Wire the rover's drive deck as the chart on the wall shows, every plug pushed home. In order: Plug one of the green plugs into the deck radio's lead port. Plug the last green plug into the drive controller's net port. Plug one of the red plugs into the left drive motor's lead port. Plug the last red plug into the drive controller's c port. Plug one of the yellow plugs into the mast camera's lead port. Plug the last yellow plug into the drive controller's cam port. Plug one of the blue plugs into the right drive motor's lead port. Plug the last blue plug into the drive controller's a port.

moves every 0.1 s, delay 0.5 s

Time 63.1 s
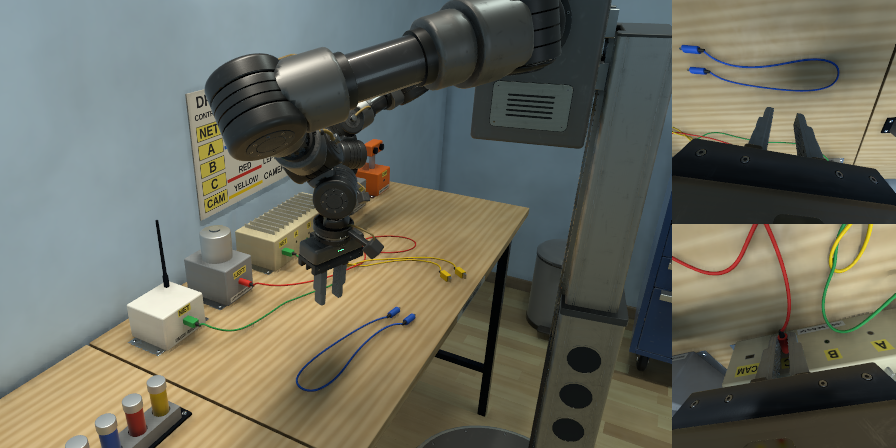C525 R495664588475596515450500414013e549575623 L498644469494599508424500435030e479544415

hold
R502495499
R506485497500500499500
R516478491497500495500
R530478482494499489500e492486503
R541482475492494486500e487478503
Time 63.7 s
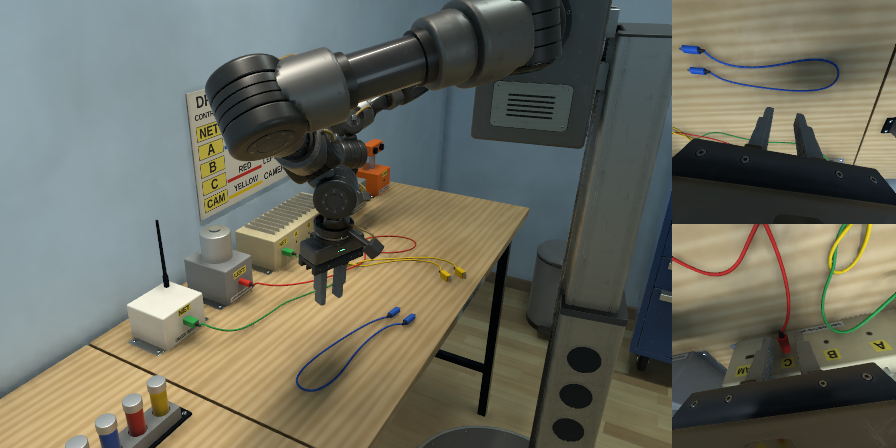C525 R495664588475596515450500414030e549575623 L498644469494599508424500435030e479544415

R547485471494486486500e484472504
R548488473496479489500e485472502
R545490474498475493500e484474498
R536492479499476496500e485478496
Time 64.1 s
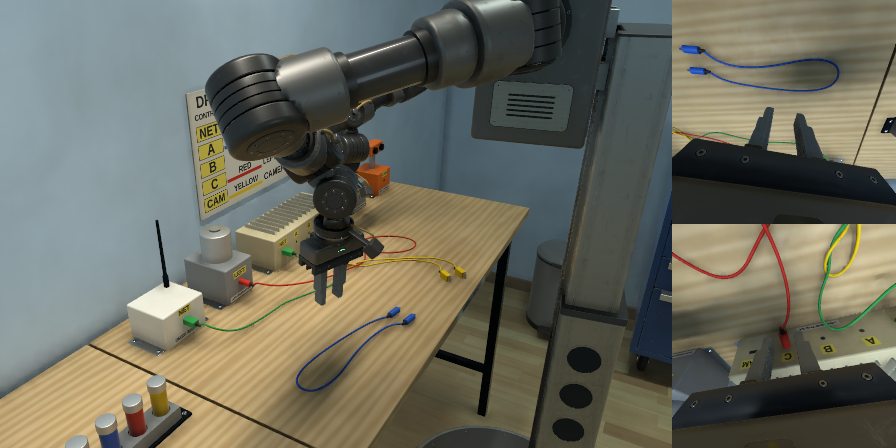C525 R498659586477596513450500414030e549574624 L498644469494599508424500435030e479544415

R528494484499481498500e488484494
R517496491500488498500
R508498496
hold
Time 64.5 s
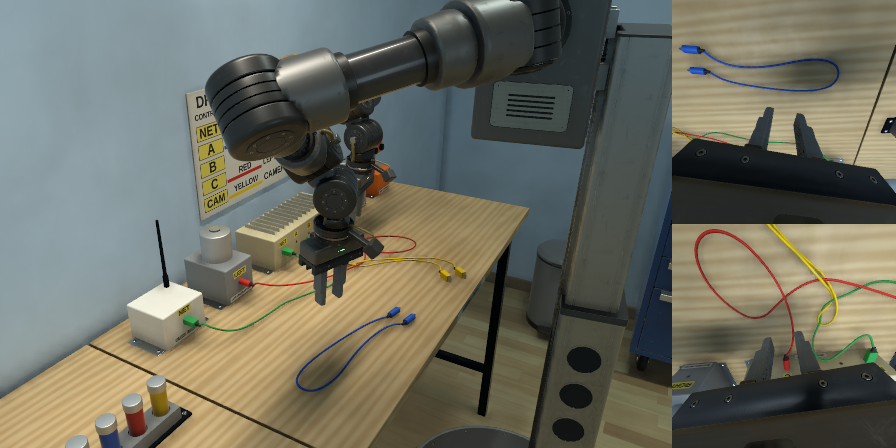C525 R516652576492600503465500406030e544564626 L498644469494599508424500435030e479544415

R501500500
hold
hold
hold
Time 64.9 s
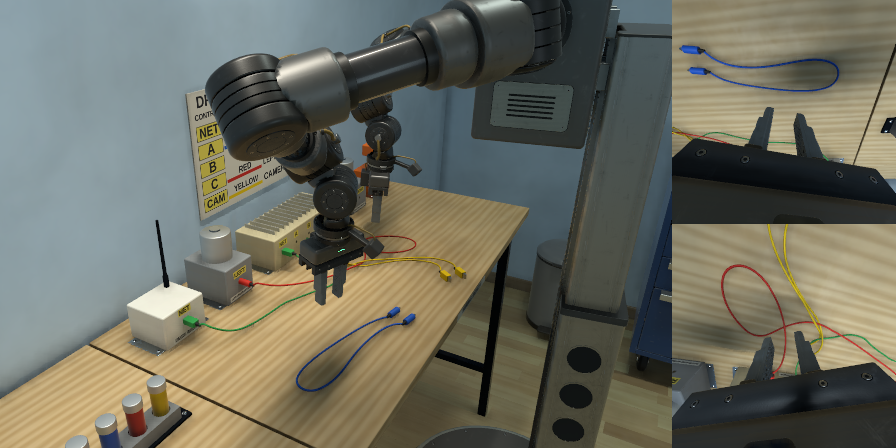C525 R527650569495600501491500400030e539557624 L498644469494599508424500435030e479544415

B495500500
B483500500
B468500500
B458500501
B458500501
B467500501
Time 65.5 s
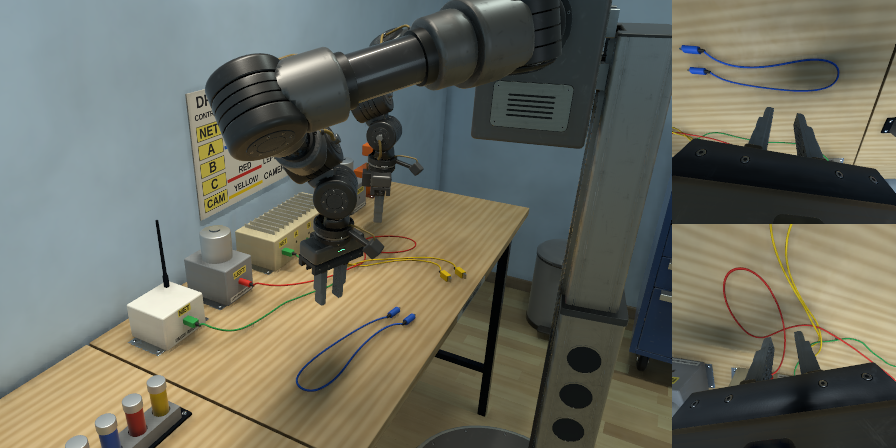C525 R528650569496600501492500400030e540557623 L498644469494599508424500435030e479544415

B483500501
hold
R492504503499500499500
hold
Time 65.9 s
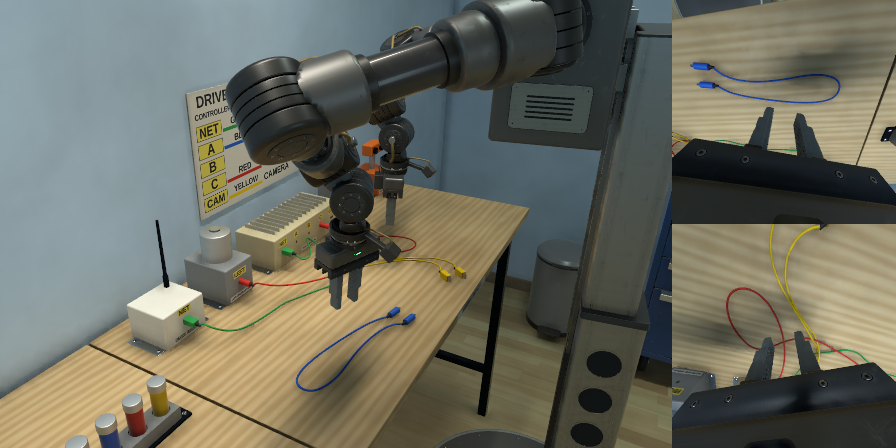C525 R538650565496600501492500400030e550557620 L508645465494600508423500436030e489544411

hold
hold
hold
hold
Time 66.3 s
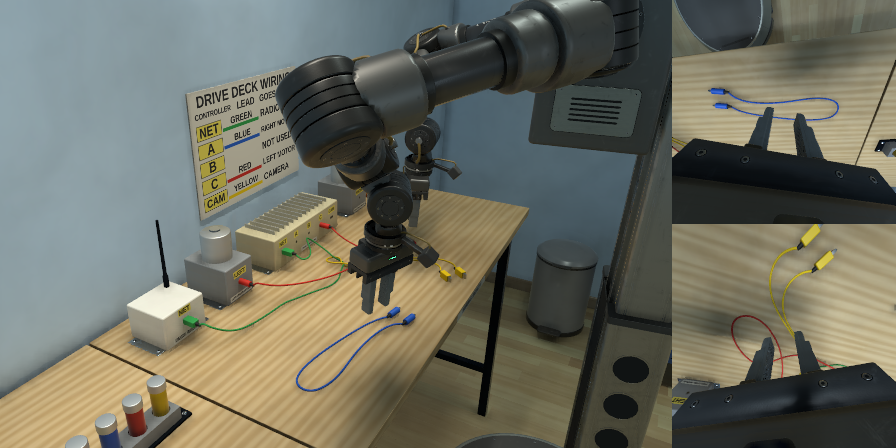C525 R547650561495600501492501400030e558558616 L518644461493599508424500435030e498544407

hold
hold
hold
R514496504497502502506 L511500510500501500500
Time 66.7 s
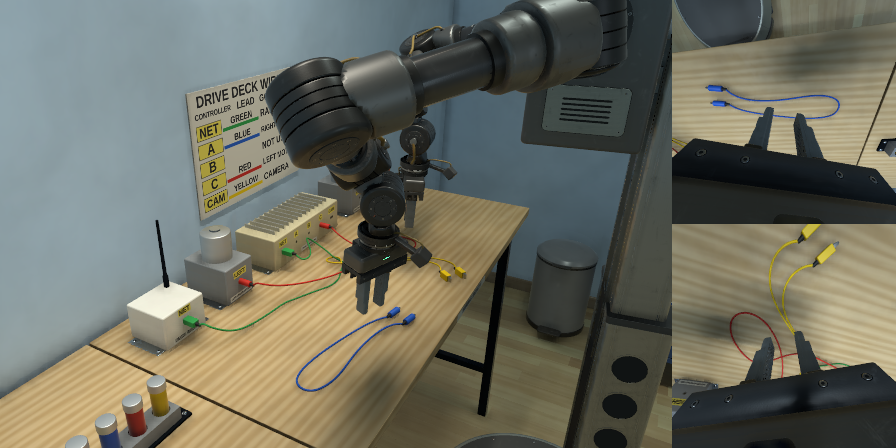C525 R547649561495600500492500400030e558558617 L518644461493599508424500435030e498544408

R526494509492504505500 L519502523500503500500
R539492516488506507500 L529504538500504500500
R548490520485508509500 L535504548500505500500
R554488521483509510500 L540505553500506500500e493517588
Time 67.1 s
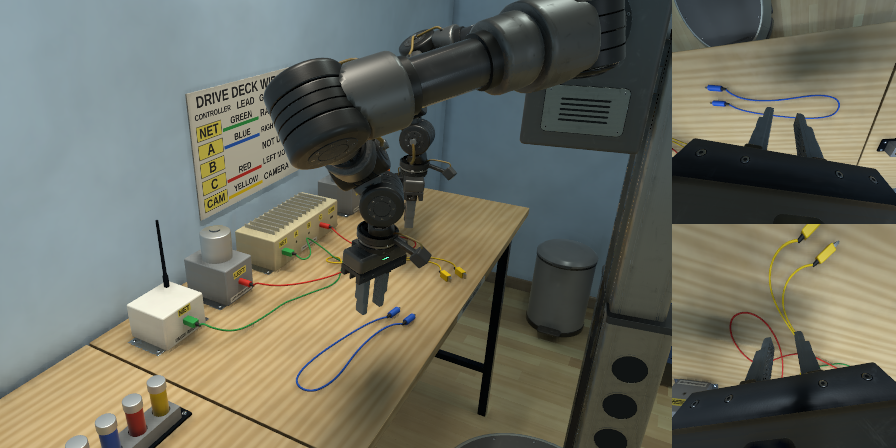C525 R546650562496600500492500400030e558558617 L517645462494600508424500435030e497544408

R557487521482509510500 L542505552500506501500e501516594
R559485520482509510500 L543505552500506501500
R557484521482510511500 L542505551500506500500
R556484522482510511500 L542506552500506500500
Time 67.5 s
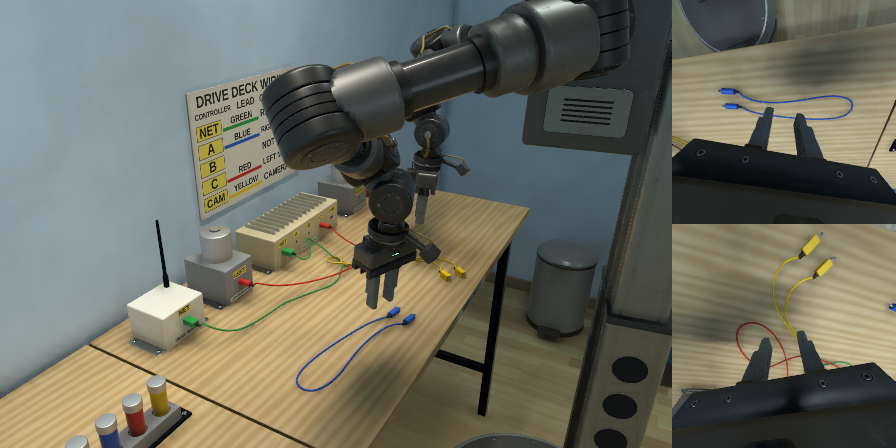C525 R555648564490599492488491401036e569559628 L523646469494599508422501438030e494548420

R554484524482509512500 L541506551500506500500e532522565
R550485523484509511500 L540506551500506500500e537534549
R546486521485508510500 L540506551500506500500
R536488516488506508500 L540506552500506500500
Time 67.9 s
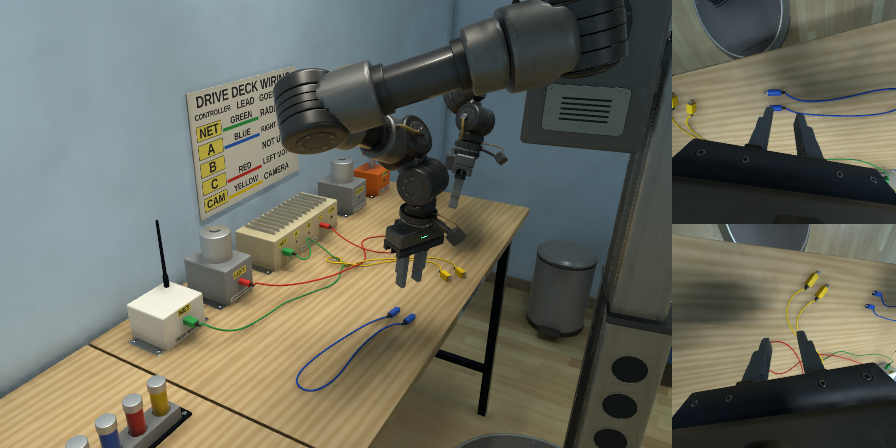C525 R580642574473591469477462410036e629558654 L542648493494599509416500446030e496556464

R526492512492504507500 L540506552500506500500
R514497506496502504500 L536512547500506500500
R505499502498501501500 L530518538501505500500
L517522522501503500500
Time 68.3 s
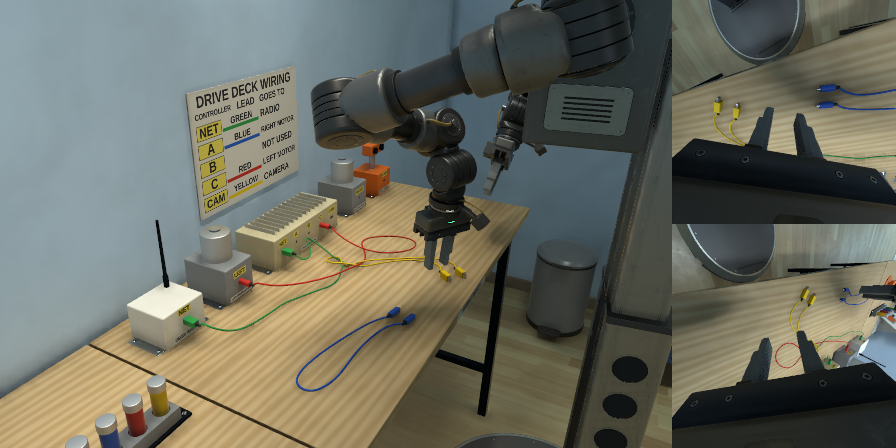C525 R600636582458579455473442423036e657542654 L556650512495599509412500452030e506564482

L506523508e511511502
L499516500
R500500499
hold
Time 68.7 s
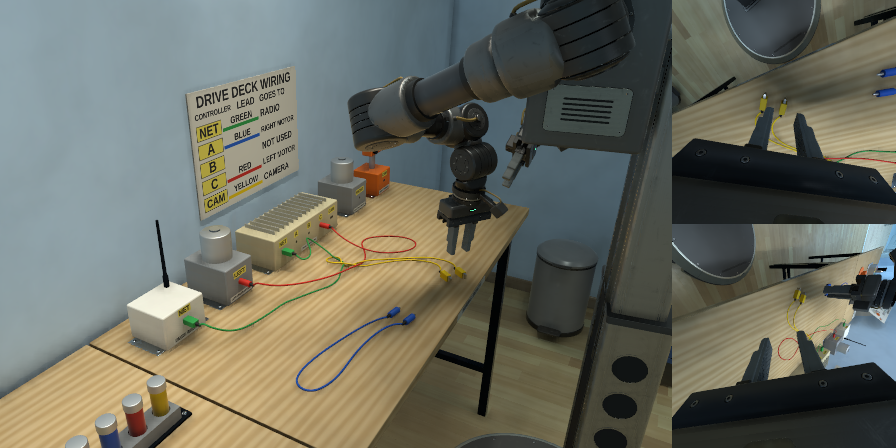C525 R611633587448569449474431433036e665532653 L574654535496600508408500460030e526571503

hold
hold
L500509499500498500500
L500518499500497500500e506516491
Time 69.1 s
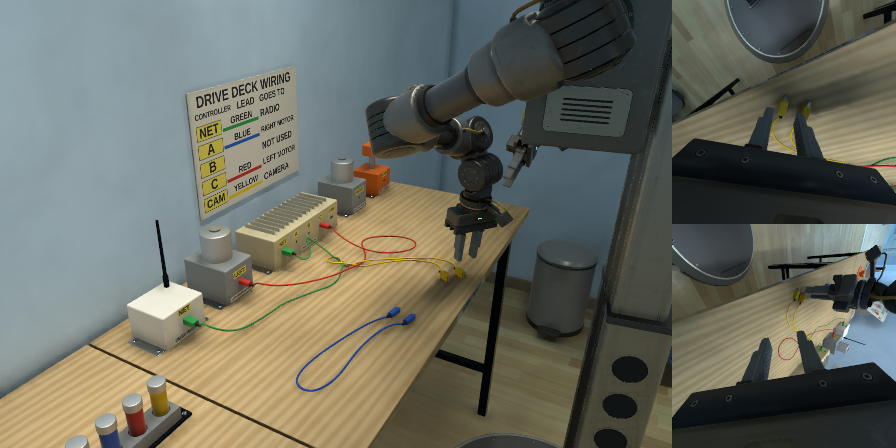C525 R611633587449569449474430433036e665532653 L577662539496600509408500462030e529574504

L501522499500497500500e508523486
L500520500500498500500e507520487
L500518500e506515490
L500515500e504512492
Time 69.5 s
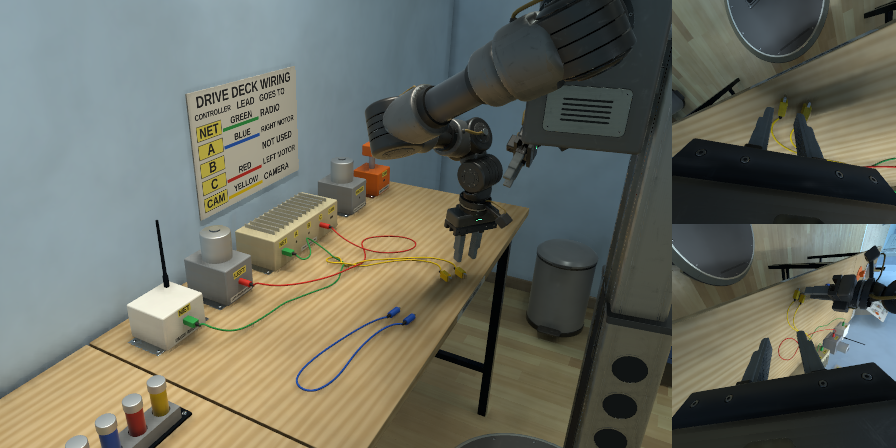C525 R611633587449569449474430433036e665532653 L577662539496599509408500462030e529575504

L500509500e503508494
L500503500
hold
hold
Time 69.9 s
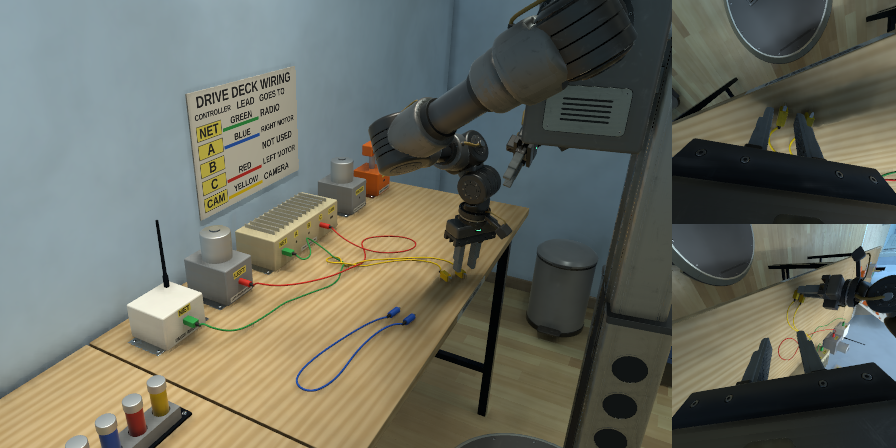C525 R611633587449569449474430433036e665532653 L577670539496600509409500458030e532583499

hold
L500500500500500500470
hold
hold
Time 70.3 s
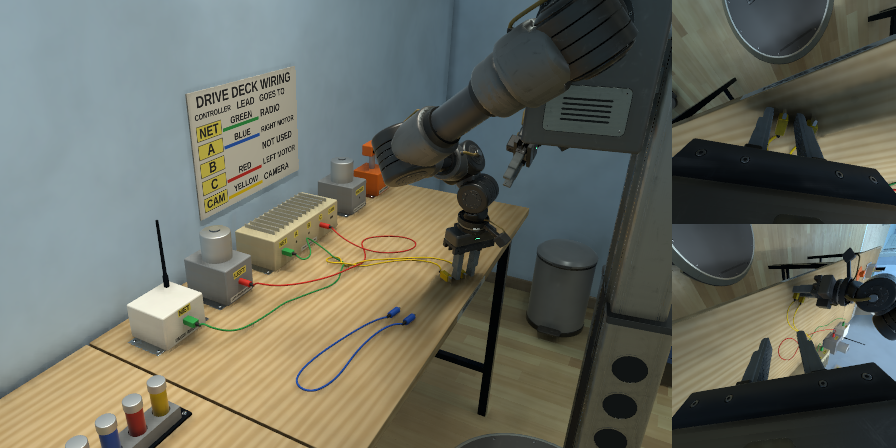C525 R611633587449569449474430433036e665532653 L577674539496600509409500458030e533585497

hold
hold
hold
hold
hold
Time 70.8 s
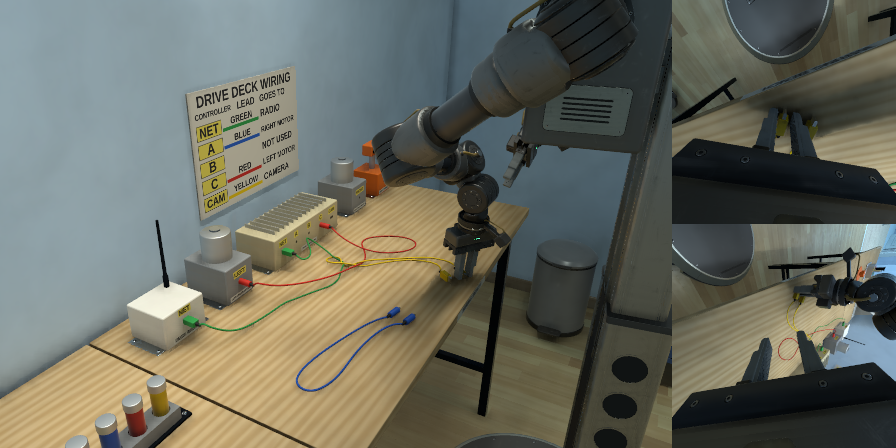C525 R611633587449569449474430433036e665532653 L577674539496600509409500458013e533585497

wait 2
L500492500
L500479500
L495469499501506502500
L486467498501517506500e486474513
L477473498501528510500e483467515
L473484497501534512500e484471510
R493501495 L471491497502536513500e484478502
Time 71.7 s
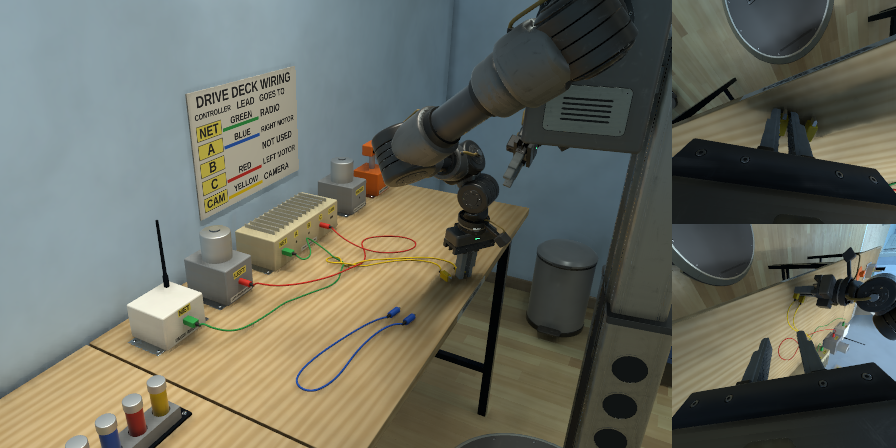C525 R611633587449569449474430433036e665532653 L577673539496600509409500458012e533585498

R482502487 L471494497502536513500e483482496
R468503477 L471493497503536513500e481481493
R456505469 L471493497503536513500e478488484
R448506464 L471493498504536512500e472498467
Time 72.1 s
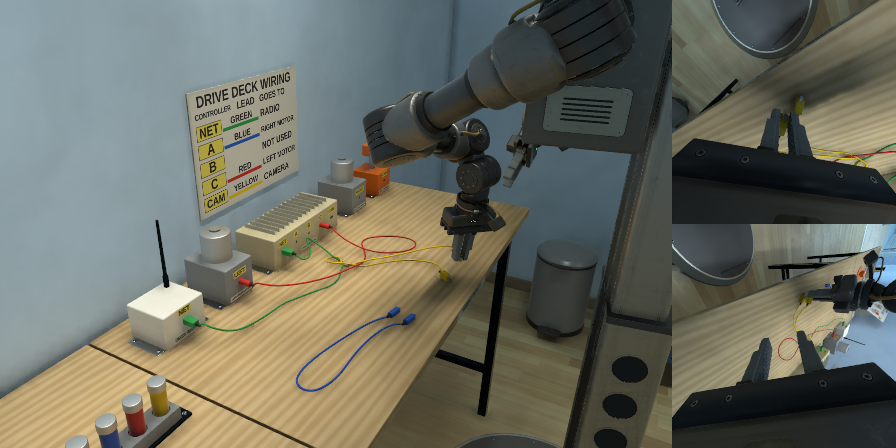C525 R611633587449569449474430433036e665532653 L572661538491599512403494478012e528575502

R445506462e456550498 L472494499506536511500
R445506462e450548495 L474494498508536509500
R449506463e449544492 L477494498509534507500
R452505466e449539488 L479493499510532504500
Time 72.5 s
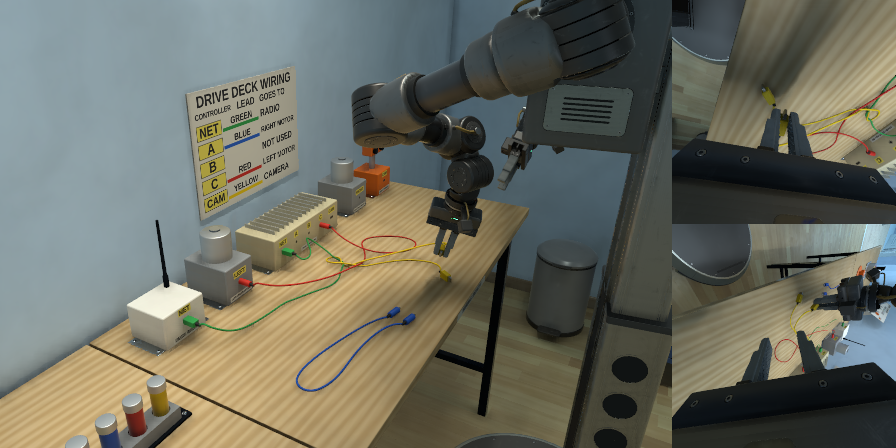C525 R605634583449569449474430433036e661538653 L561657537481596522407476527012e521567501

R452505466e445535485 L480492500512533502500e472484447
R448506464e440532481 L479491500513535502500e477494436
R445507462e436529476 L478491499514536502500e484504431
R445506461500500500500e437523473 L478491498515536502500e491507437
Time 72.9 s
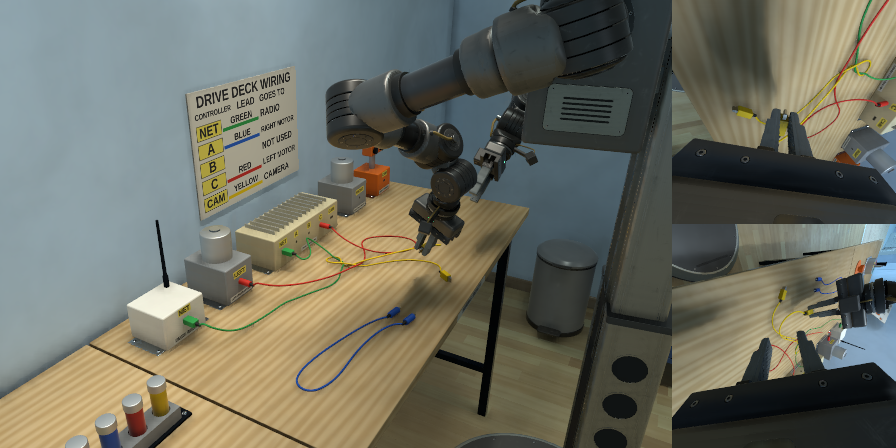C525 R583636568449569448474430433036e645558653 L550655536482591538436460565012e508563487

R449506464e442518472 L479492497514535502500e496507448
R457507469e451513473 L481493496512532502500e499505463
R468511476e464512476 L486495497509526502500e500501480
R478513482e477511479 L491495498507518501500
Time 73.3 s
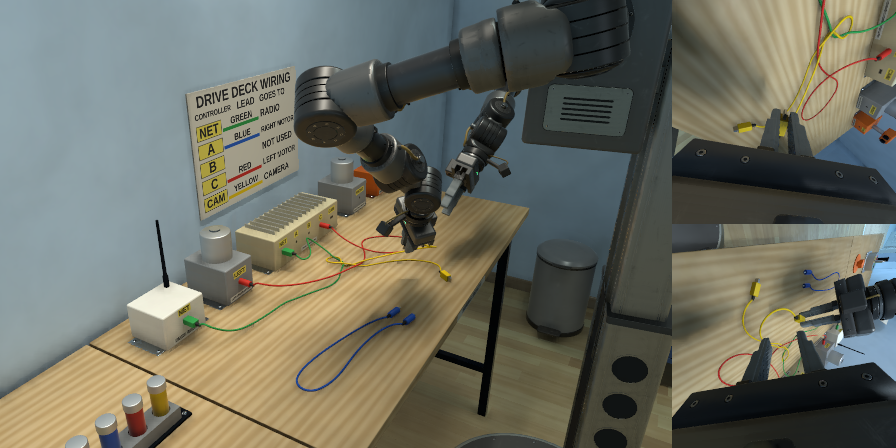C525 R563639553449569449474430433036e623572647 L541652536499584555473447580012e497557467

R484515486e485511483 L496497499503509500500
R488514488e489510485 L499499500501503500500
R493510492
hold
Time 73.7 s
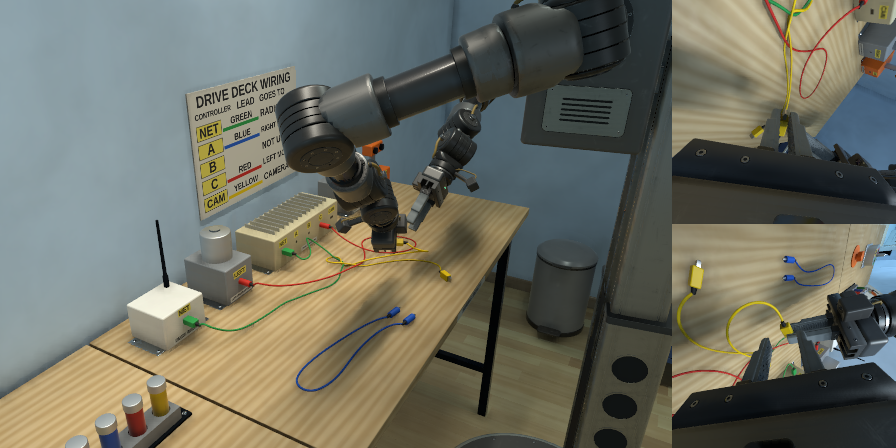C525 R541642537449569448474430433036e596582633 L532649534528572564516431571012e495559444

hold
L500500500
hold
hold
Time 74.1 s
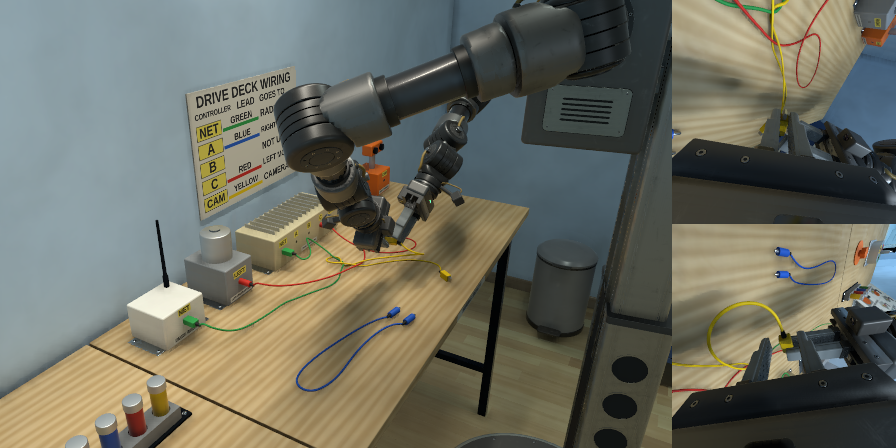C525 R535648532449569448474430433036e592585628 L530648534535569563525428565012e494558444

R500500500500500500464
hold
hold
hold
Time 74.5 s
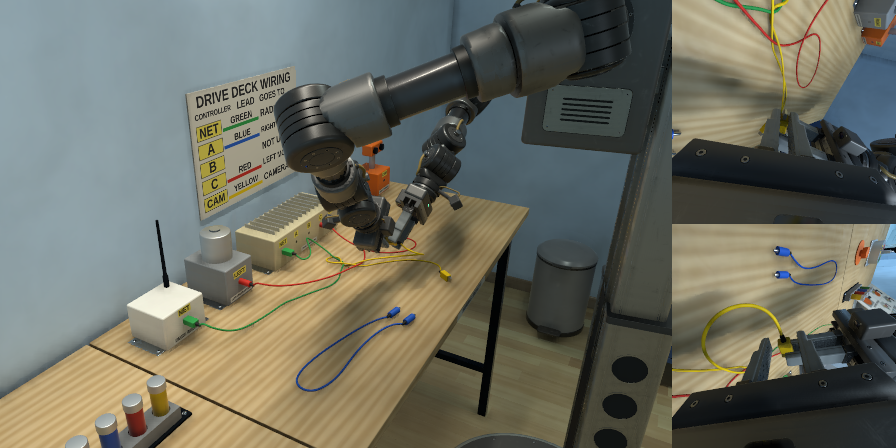C525 R534649531449569448474430433036e591586627 L530648534535569563525428565012e494558444

hold
hold
L500500500500501500518
hold
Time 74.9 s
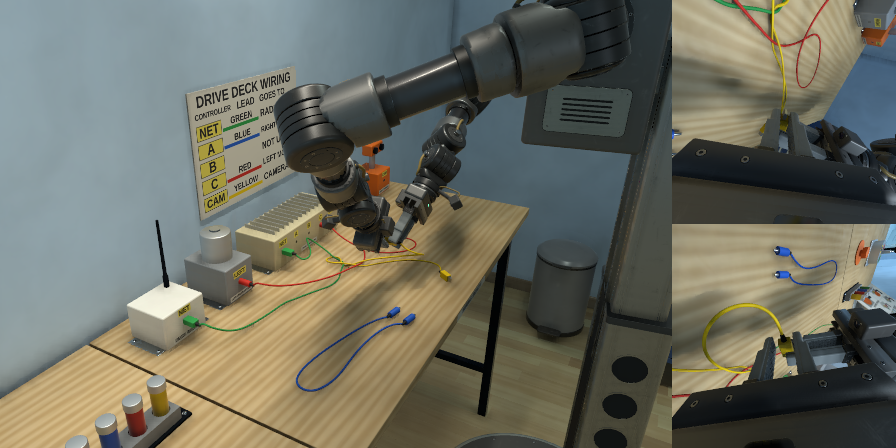C525 R534648531448568448474430433017e591586627 L530648534535569563525428565012e494558444

L500499499500500500500
hold
hold
hold
hold
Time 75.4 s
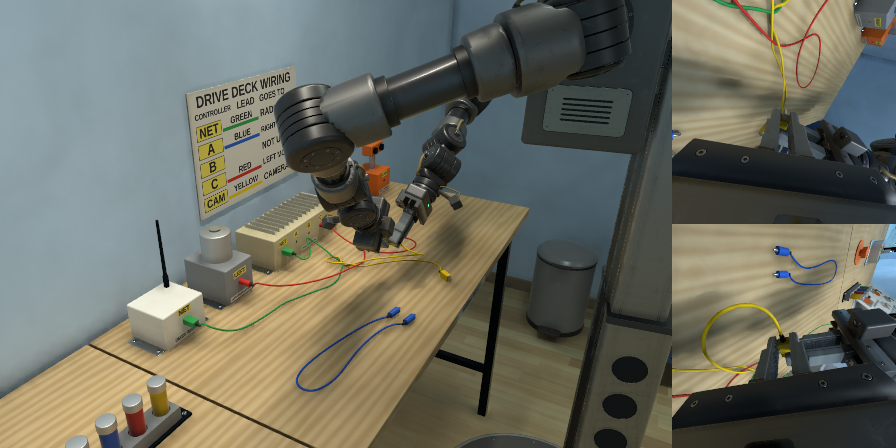C525 R534649531448568449474430433016e591586627 L530648534535569563525428565013e494558444

hold
L498495496e500499493
L493486488e499495480
R502500507501500500500 L489481478498494500500
R504501520503501499500 L486481469495483500500
R507503538506502497500 L488487466491472499500
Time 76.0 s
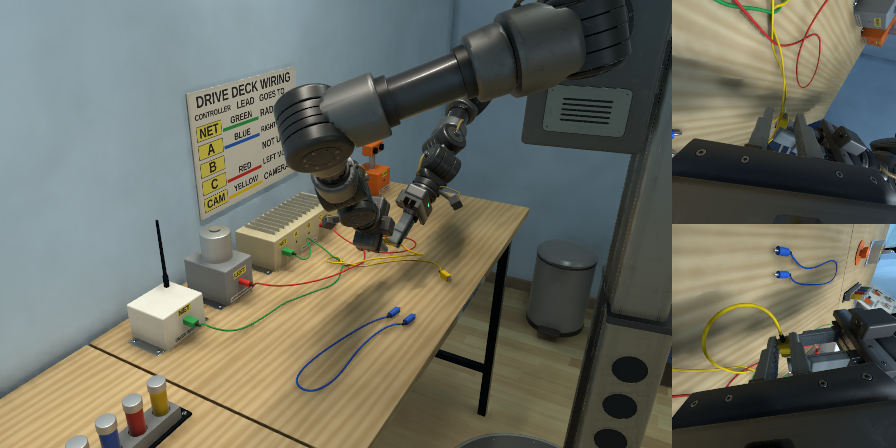C525 R534649531449569448474430433016e591586627 L530648534535569563525428565030e494558444

R510505555508502496500e513475528 L491495468488464499500
R512505565510502495500 L493502471487459499500
R513505570510502495500 L494504472487458498500e503505496
R513505568510502495500 L494504472488459497500e499501507
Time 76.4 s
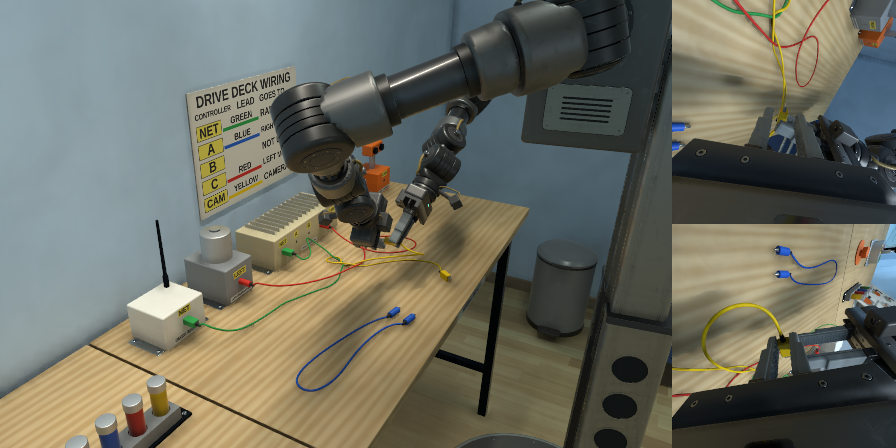C525 R534649533449569449474431433016e593584629 L527642528531570564521429568030e494554433

R513505566510502495500 L495504471489460495500e495496518
R512505563510502495500 L496504472490462494500e496500522
R512505562510502495500 L497503472491463492500e499506522
R512504560509502495500 L498504473492463491500e498506528
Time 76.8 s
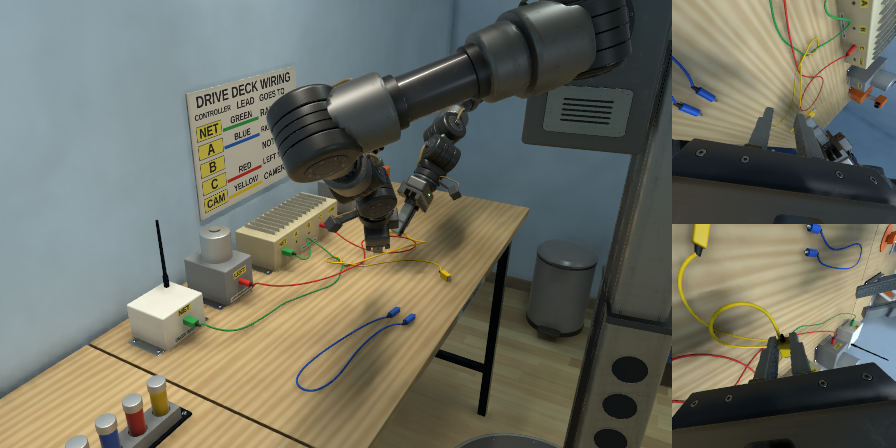C525 R538650555451577459468441426016e600573641 L523641515500580560482441579030e496555423

R512504561509502495500 L498504473493463491500e496497537
R512504562510502495500 L498503472493462490500
R512505565510502495500 L499503471494461489500
R513505567511502495500 L500504470496459488500
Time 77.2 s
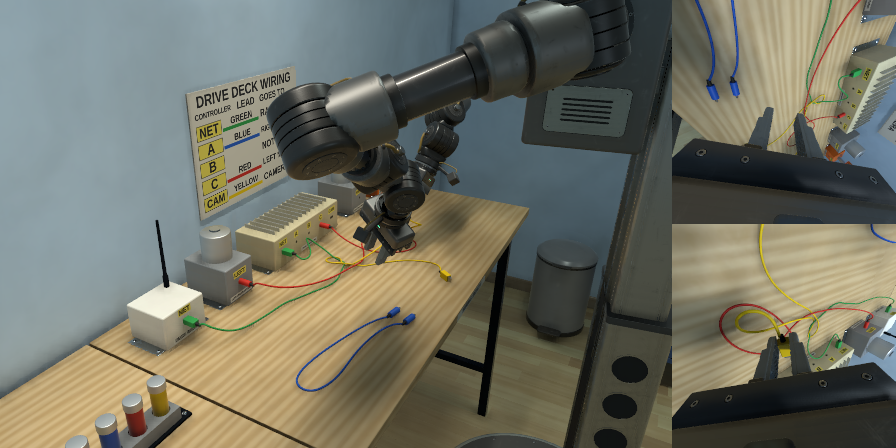C525 R543652579455584470463452420016e607565647 L521642505481588544442454567030e494555428

R513504568511503495500e512483507 L501503470499459487500
R513503570511503495500 L502503469501458487500
R513503569511502494500 L502503472502460487500
R514504569511502494500 L502503475502463488500
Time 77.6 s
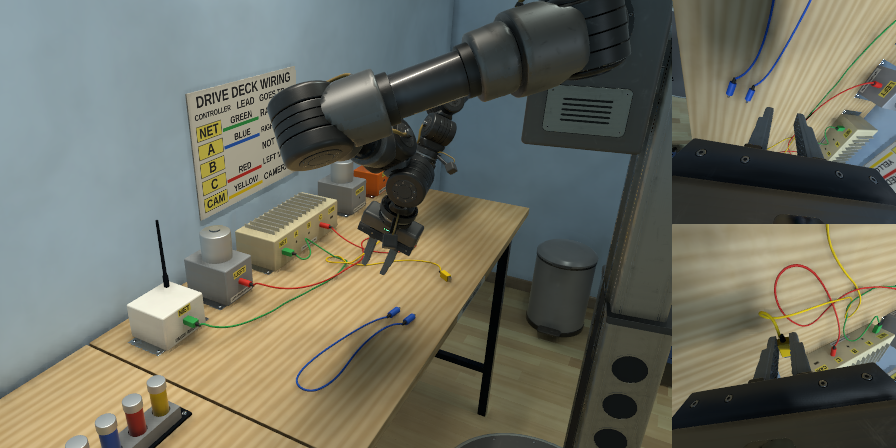C525 R548654604460590482458465416016e614557653 L521643494475594524411468532030e493554438

R511505566510502495500 L501502481502471491500
R508506563509502496500 L501501486501478493500
R498510550507502497500e486503498 L501500493501488496500
R488515536505501498500
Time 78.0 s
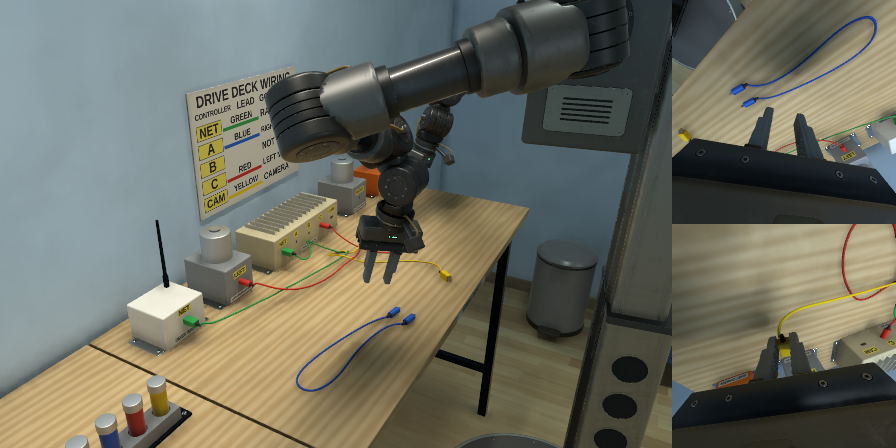C525 R553656635467594499453482413016e621550656 L521644481484598510405488470030e493552430

R480517523 L500500500
R480516515
R487509507
R495503502
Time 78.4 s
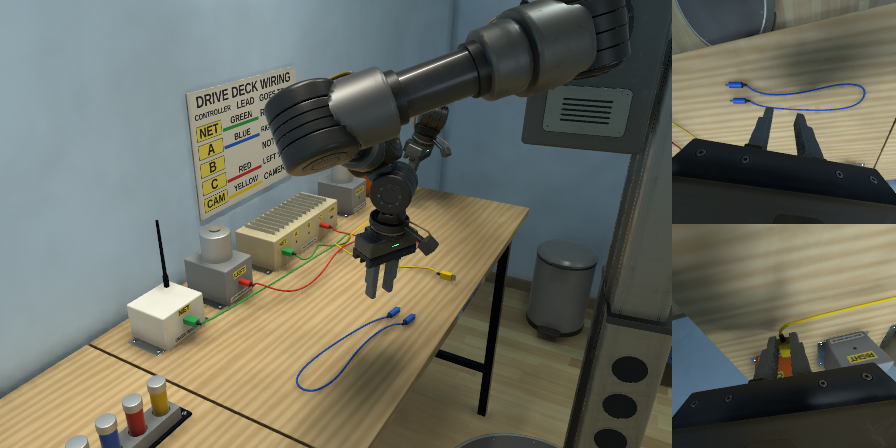C525 R557658658472596510451495413016e622549656 L522645474492599508421499439030e495552422

hold
hold
hold
hold
